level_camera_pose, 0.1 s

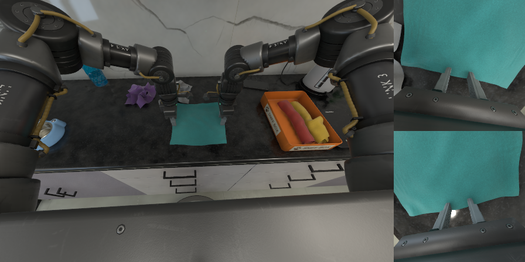R 123 507 411, 0 100 0, -5 0 100, 39. L -112 507 407, 0 100 0, 5 0 -100, 39. Base. Head -3 56. Camera 521, 0 83 56, 100 0 0
R531627353500600500495500600039 L472627352500600500505500400039 B500500500 E500500

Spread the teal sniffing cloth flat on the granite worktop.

hold
